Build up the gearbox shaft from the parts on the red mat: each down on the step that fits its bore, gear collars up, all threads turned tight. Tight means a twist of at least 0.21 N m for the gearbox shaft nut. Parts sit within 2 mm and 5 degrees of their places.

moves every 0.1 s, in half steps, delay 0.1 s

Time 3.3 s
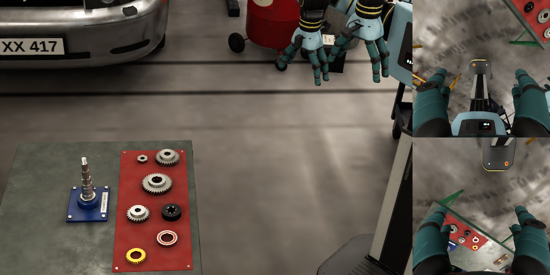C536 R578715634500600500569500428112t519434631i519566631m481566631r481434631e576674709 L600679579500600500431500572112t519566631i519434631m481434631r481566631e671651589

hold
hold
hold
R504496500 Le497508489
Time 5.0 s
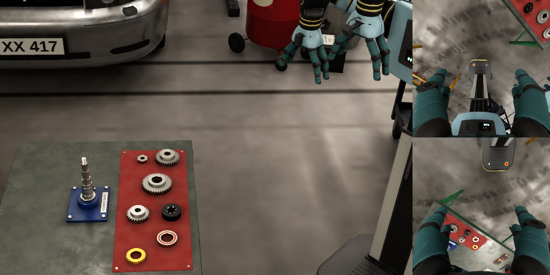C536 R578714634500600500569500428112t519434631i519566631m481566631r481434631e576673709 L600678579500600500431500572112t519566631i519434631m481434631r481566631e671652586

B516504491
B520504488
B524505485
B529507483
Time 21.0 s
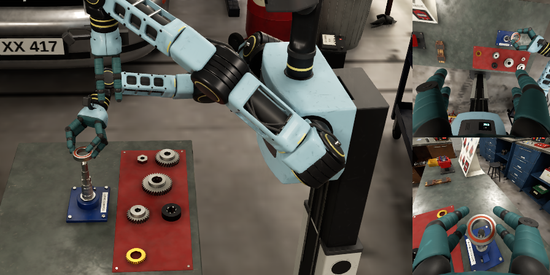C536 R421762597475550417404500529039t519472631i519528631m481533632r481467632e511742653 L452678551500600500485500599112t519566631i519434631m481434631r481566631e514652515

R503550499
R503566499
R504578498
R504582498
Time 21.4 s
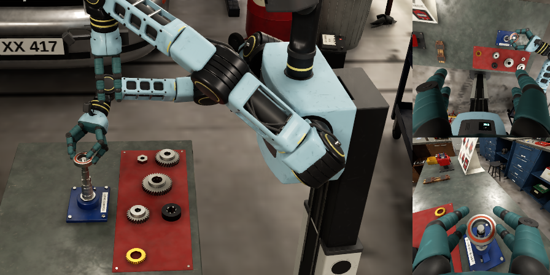C536 R421769598475550417404500529039t519472631i519528631m481533632r481467632e511744652 L452678551500600500485500599112t519566631i519434631m481434631r481566631e514652515

R504584498
R504584498
R504582500
R503578499
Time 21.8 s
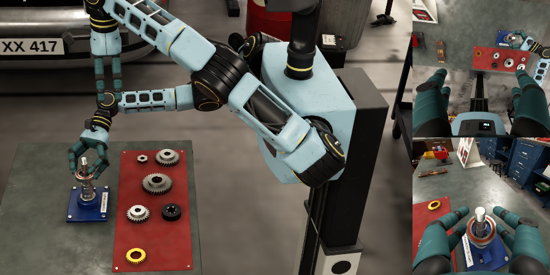C536 R421784597475550417404500529039t519472631i519528631m481533632r481467632e511746647 L452678551500600500485500599112t519566631i519434631m481434631r481566631e514652515

R504568498
R504552498
R505538499
R503528499
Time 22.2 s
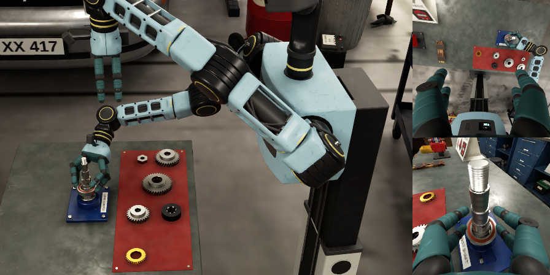C536 R421796597475549417404500529039t519472631i519528631m481533632r481467632e509747643 L452678551500600500485500599112t519566631i519434631m481434631r481566631e514652515

R503522499
hold
Rt500487500i500513500m500468489r500532489
Rt500475500i500525500m500480497r500520497
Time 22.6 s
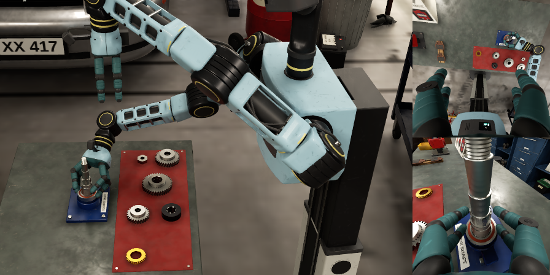C536 R421800598475550417404500529039t519472631i519528631m481533632r481467632e507746640 L452678551500600500485500599112t519566631i519434631m481434631r481566631e514652515

Rm500484498r500517498
Rm500487499r500513499
Rm500491500r500510500
Rm500494500r500507500
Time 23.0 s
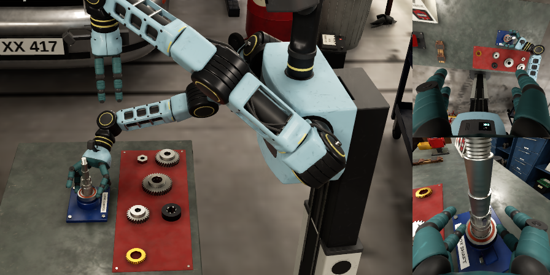C536 R421800598475550417404500529085t519449632i519550632m481534632r481466632e507746640 L452678551500600500485500599112t519566631i519434631m481434631r481566631e514652516

Rm500498501r500503501
Rm500502501r500500501
Rm500505500r500497500
Rm500508500r500494500
Rm500513499r500491499
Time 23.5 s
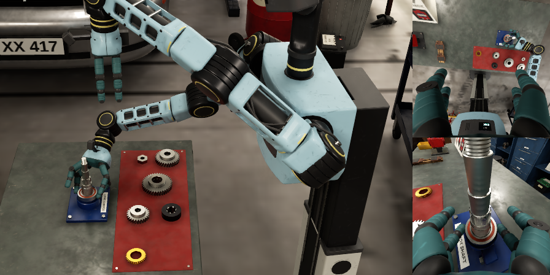C536 R421801598475550417404500529089t519447631i519552631m481536633r481464633e507746640 L452678551500600500485500599112t519566631i519434631m481434631r481566631e514652516

Rm500514499r500487499
Rm500511498r500488498
Rr500491499
Rm500504499r500495499
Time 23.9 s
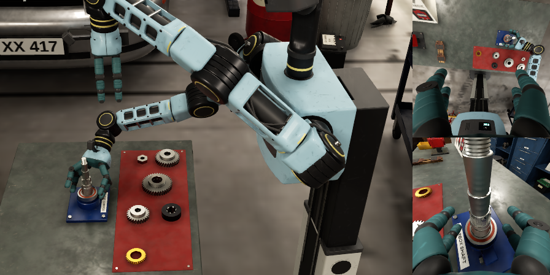C536 R421801598475550417404500529089t519447631i519552631m481549632r481452632e507746640 L452678551500600500485500599112t519566631i519434631m481434631r481566631e514652515

hold
hold
R510494522
R520488550
R527484578r500499500
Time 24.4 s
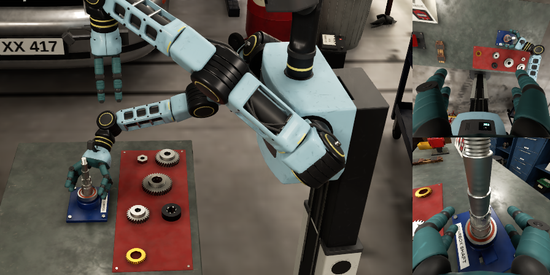C536 R421801598475550417404500529089t519447631i519552631m481553631r481448631e507746641 L452678550500600500485500599112t519566631i519434631m481434631r481566631e514652515

R536482590t500495500i500506500m500505500r500494500
R555484589
R574486579i500505500
R600490555
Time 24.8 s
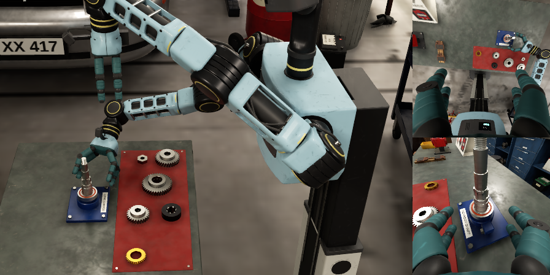C536 R427798612475550417404500529096t519444631i519556631m481556631r481444631e514747649 L452678551500600500485500599112t519566631i519434631m481434631r481566631e514652515

R619494529
R632498511
R636500504e625496546
R634502503
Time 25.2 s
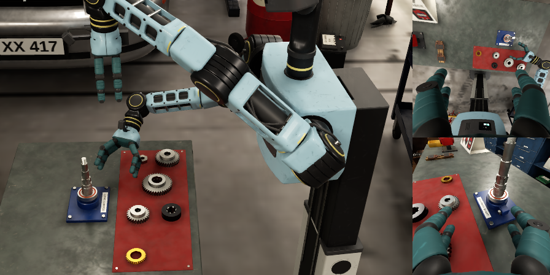C536 R444797620474551418404500530099t519442631i519558631m481558631r481442631e533749659 L452678551500600500485500599112t519566631i519434631m481434631r481566631e514652515

R628502502
R610502501
R588500500
R556500500
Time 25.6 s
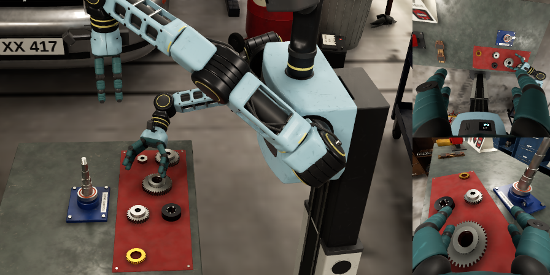C536 R465798621474551418404500530099t519442631i519558631m481558631r481442631e553747665 L452678551500600500485500599112t519566631i519434631m481434631r481566631e514652515

hold
hold
hold
hold
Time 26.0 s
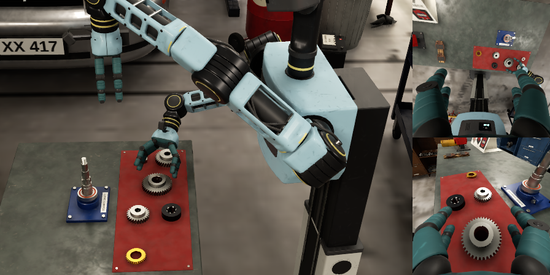C536 R472798621475550417404500529099t519442631i519558631m481558631r481442631e559746665 L452678550500600500485500599112t519566631i519434631m481434631r481566631e514652515

hold
R504518498
R502540497
R502554497
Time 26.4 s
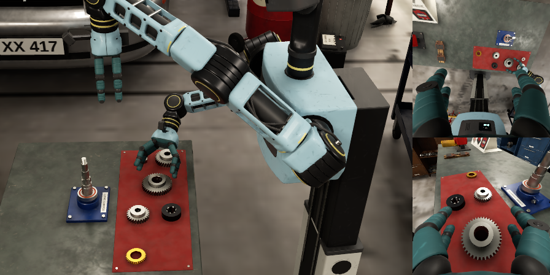C536 R472799621475550417404500529099t519442631i519558631m481558631r481442631e558746665 L452678551500600500485500599112t519566631i519434631m481434631r481566631e514652515

R501554498
R501544498
R503532499
R504518498
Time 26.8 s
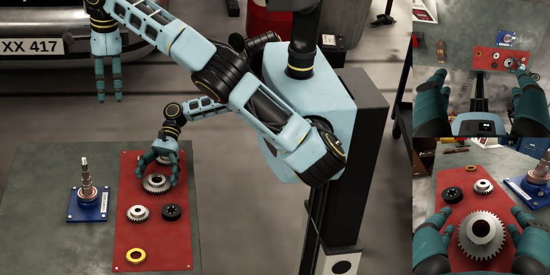C536 R472807621475550417404500529099t519442631i519558631m481558631r481442631e556749662 L452678551500600500485500599112t519566631i519434631m481434631r481566631e514652515

R504508498
hold
Rt500505500i500494500m500495500r500505500
Rt500511500i500488500m500489500r500511500
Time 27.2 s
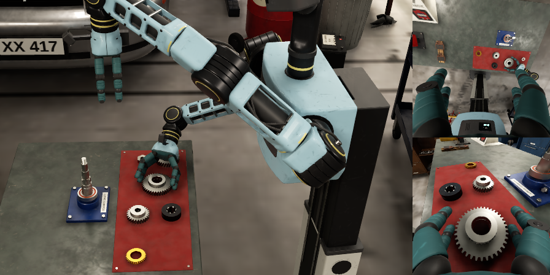C536 R472810620475550417404500529099t519442631i519558631m481558631r481442631e555750661 L452678551500600500485500599112t519566631i519434631m481434631r481566631e514652515

Rt500511500m500489500r500511500
Rt500511500i500489500m500501500r500502500
Rt500511500i500489500r500498500
Rt500501500i500497500m500495501r500505501
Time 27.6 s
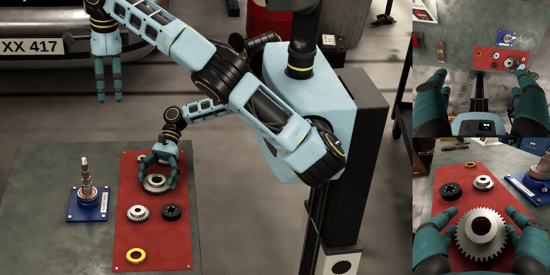C536 R472810620475550417404500529077t519454631i519547631m481554631r481446631e555750661 L452678550500600500485500599112t519566631i519434631m481434631r481566631e514652515

Rt500506500i500488500m500480501r500519501
Rt500513499i500476497m500466499r500533499
Rt500522497i500466493m500456495r500543496
Rt500517497
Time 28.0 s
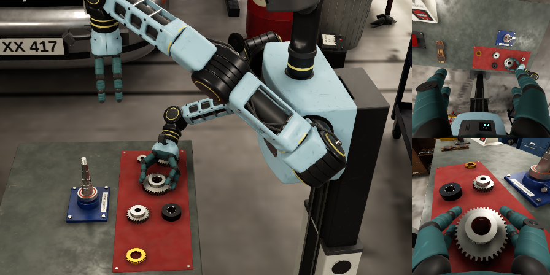C536 R472810620475550417404500529056t519462631i519535631m481553631r481447631e555750661 L452678551500600500485500599112t519566631i519434631m481434631r481566631e514652515

Rt500506498i500489497m500462496r500538497
Rt500486502i500523504m500483500r500518500
Rm500480499r500521499
Rt500488502m500477499r500524499
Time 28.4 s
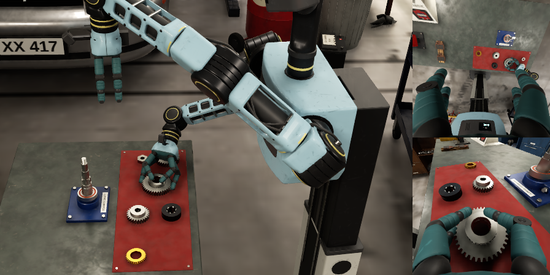C536 R472810620475550417404500529023t519475629i519514627m481552631r481447631e555750661 L452678550500600500485500599112t519566631i519434631m481434631r481566631e514652515

Rm500473498r500527498
Ri500504500m500470497r500530497
Rm500468497r500532497
R503496502m500465496r500535496
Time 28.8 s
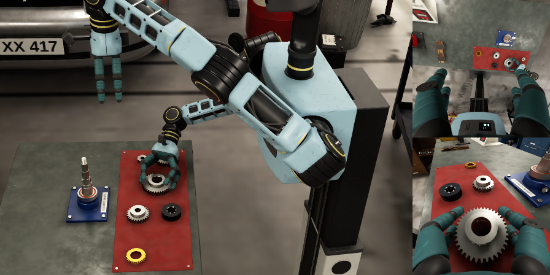C536 R472810620475550417404500529057t519463631i519537631m481552630r481448630e555750661 L452678550500600500485500599112t519566631i519434631m481434631r481566631e514652515

R502494504m500462495r500538495
R502490504m500460495r500540494
R502486501t500494500i500506500m500463496r500537496
R503478499m500461495r500539495
R502476497m500460495r500540495
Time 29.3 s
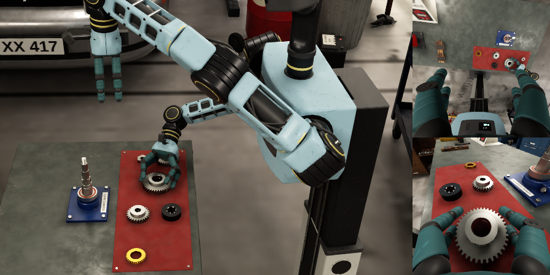C536 R472809621475550417404500529062t519461631i519539631m481552630r481448630e555750661 L452678551500600500485500599112t519566631i519434631m481434631r481566631e514652515

R504480498m500458494r500542494
Rm500457494r500543494
Rm500455494r500544494
Rm500454493r500545493
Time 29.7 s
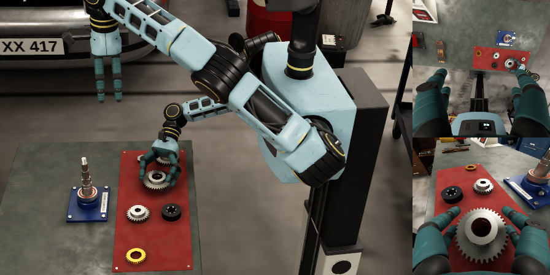C536 R472807620475550417404500529069t519457631i519542631m481552630r481448630e556749662 L452678550500600500485500599112t519566631i519434631m481434631r481566631e514651515

Rm500453493r500546493
R503494499m500452493r500548493
Rm500451492r500549492
R501480498m500450492r500550492
R499454497
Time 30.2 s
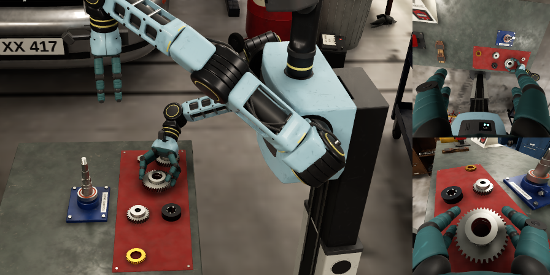C536 R472807620475550417404500529069t519457631i519543631m481552630r481448630e556749662 L452678551500600500485500599112t519566631i519434631m481434631r481566631e514651515

R486428492
R469408482
R445400471
R427398463
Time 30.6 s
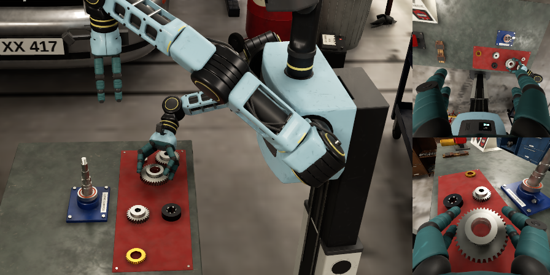C536 R470798619475550417404500529069t519457631i519543631m481552630r481448630e557747665 L452678551500600500485500599112t519566631i519434631m481434631r481566631e514651515

R418400458
R415402456
R414402458
R414402458
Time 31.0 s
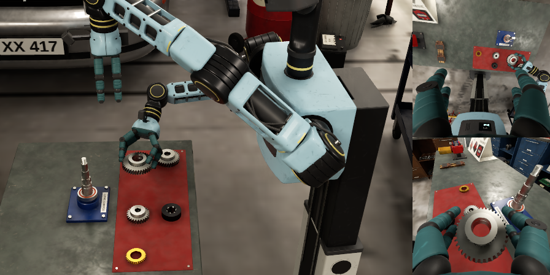C536 R456782613475550417404501529069t519457631i519543631m481552630r481448630e546745667 L452678551500600500485500599112t519566631i519434631m481434631r481566631e514652515

R415402459
R416406457
R416416457
R416430457
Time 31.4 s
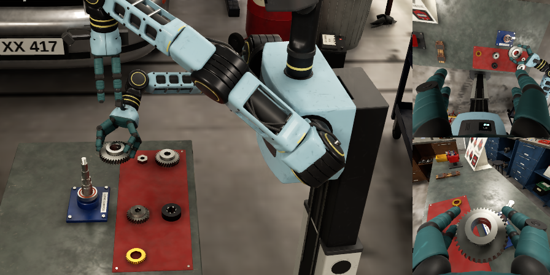C536 R441767606476550417404501528069t519457631i519543631m481552630r481448630e530744665 L452678551500600500485500599112t519566631i519434631m481434631r481566631e514651515

R419450461
R423472461
R438498467
R460524477
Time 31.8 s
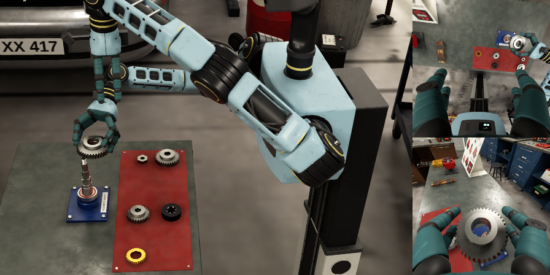C536 R427758599476550417404501528069t519457631i519543631m481552630r481448630e515741659 L452678551500600500485500599112t519566631i519434631m481434631r481566631e514651515

R482544487
R496556495
R503562499
R504568500
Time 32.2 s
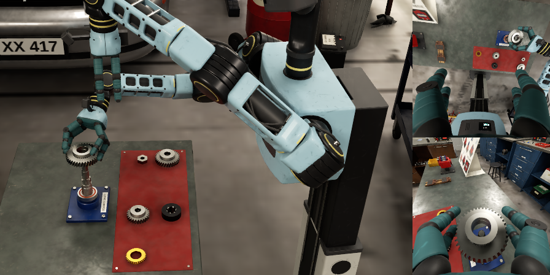C536 R421765596476550417404501528069t519457631i519543631m481552630r481448630e511742653 L452678551500600500485500599112t519566631i519434631m481434631r481566631e514651515

R504568498
R504564498
R504548498
R505526499
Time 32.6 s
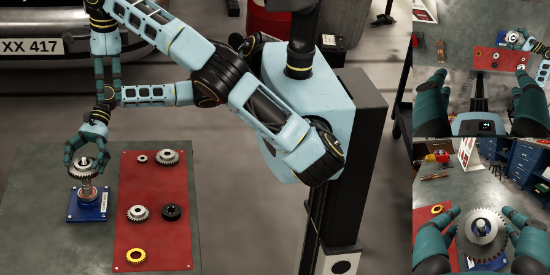C536 R421777596475550417404500529069t519457631i519543631m481552630r481448630e511745650 L452678551500600500485500599112t519566631i519434631m481434631r481566631e514651515

hold
hold
hold
hold
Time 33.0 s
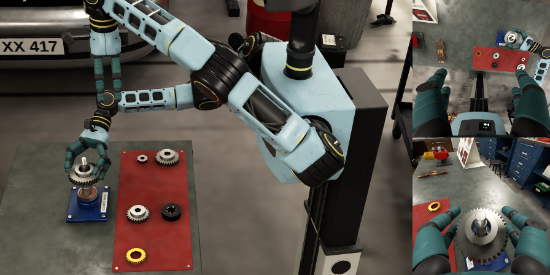C536 R421781596475550417404500529069t519457631i519543631m481552630r481448630e512745649 L452678551500600500485500599112t519566631i519434631m481434631r481566631e514651515

R504508500
R504520500
R504530500
R504534500
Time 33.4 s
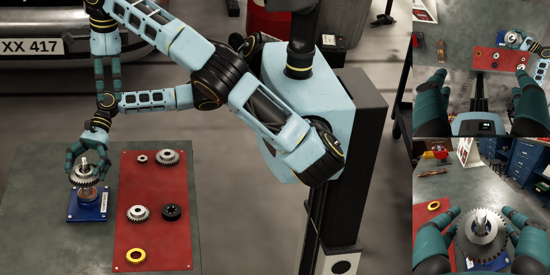C536 R421783597475550417404500529069t519457631i519543631m481552630r481448630e511746648 L452678551500600500485500599112t519566631i519434631m481434631r481566631e514651515

R504534500
R505532499
R504528498
R504524498
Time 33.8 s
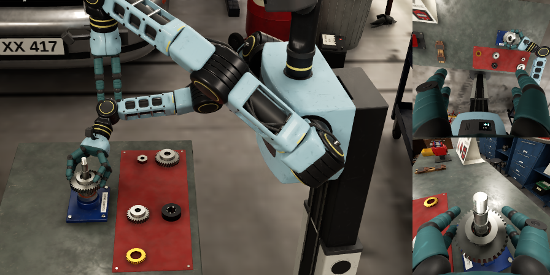C536 R421789597475550417404500529069t519457631i519543631m481552630r481448630e511746646 L452678551500600500485500599112t519566631i519434631m481434631r481566631e514651515

R504522500
R504520498
R504520498
R504520498
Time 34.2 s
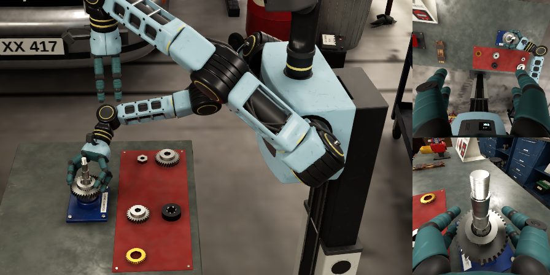C536 R421794597475550417404500529069t519457631i519543631m481552630r481448630e510747644 L452678551500600500485500599112t519566631i519434631m481434631r481566631e514651515

hold
R504504498t500491500i500509500m500456496r500544496
Rt500480500i500521500m500467504r500533504
Rt500480500i500522500m500473507r500527507
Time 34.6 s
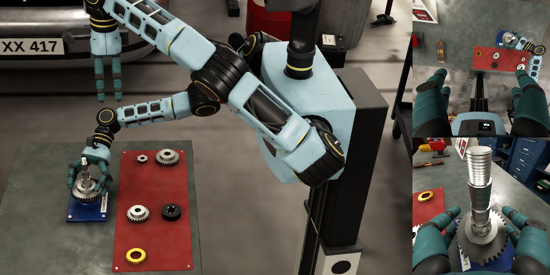C536 R421797597475550417404500529071t519456631i519544631m481552630r481448630e509746642 L452678551500600500485500599112t519566631i519434631m481434631r481566631e514651515

Rm500476507r500523507
Rt500493499m500479506r500520506
Rm500482505r500518505
Ri500501500m500485504r500516504
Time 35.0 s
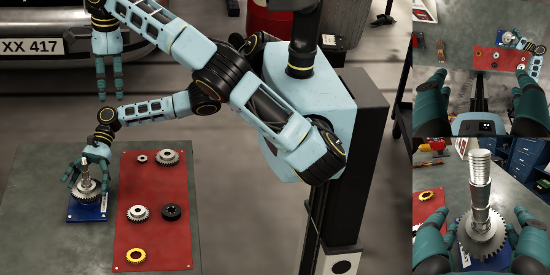C536 R421796598475550417404500529112t519436631i519565631m481553636r481447636e509746643 L452678551500600500485500599112t519566631i519434631m481434631r481566631e514651515

Rm500487503r500514503
Rm500489502r500512502
Rm500492501r500510501
Rm500494500r500507500
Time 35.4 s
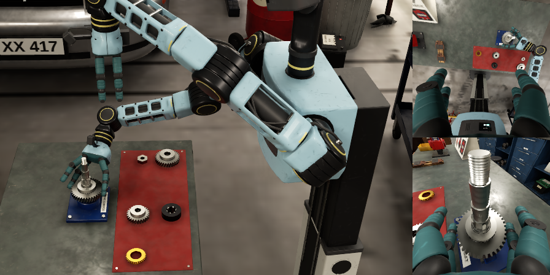C536 R421796598475550417404500529112t519434631i519566631m481554637r481445636e509746643 L452678551500600500485500599112t519566631i519434631m481434631r481566631e514652515

Rm500496499r500505500
Rm500498499r500503500
R506492506m500500499r500501500
R513476526m500503499r500499499
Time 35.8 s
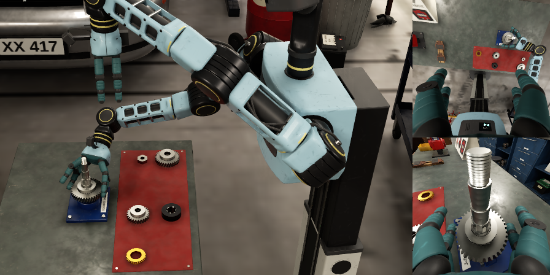C536 R421797597475550417404500529112t519434631i519566631m481555635r481444635e508746642 L452678550500600500485500599112t519566631i519434631m481434631r481566631e514652515

R520456550m500504498r500497499
R526442568m500508497r500494498e528490560
R527434578m500509497r500491497
R528430580r500492497
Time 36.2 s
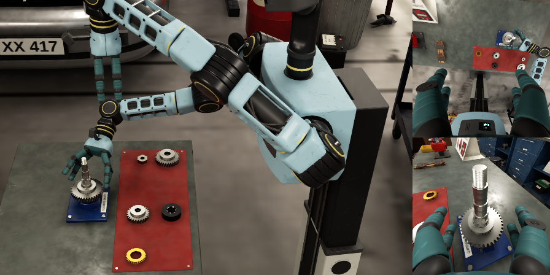C536 R423791603475550417404500529112t519434631i519566631m481559633r481442634e512746648 L452678550500600500485500599112t519566631i519434631m481434631r481566631e514651515

R528430580
R528428580
R530428580
R534426577m500501500r500499500
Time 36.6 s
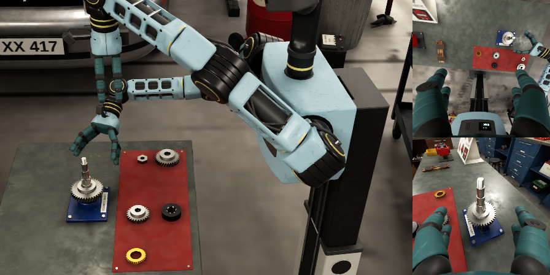C536 R427780617474550417404500529112t519434631i519566631m481565631r481435631e518743659 L452678551500600500485500599112t519566631i519434631m481434631r481566631e514652515

R540444543500502500500t500513500i500488500m500488500r500512500
R547474486500508500500m500488500
R551506428500512500500t500512500i500489500m500489500
R551526395498512499500t500511499i500490499m500490499r500510499
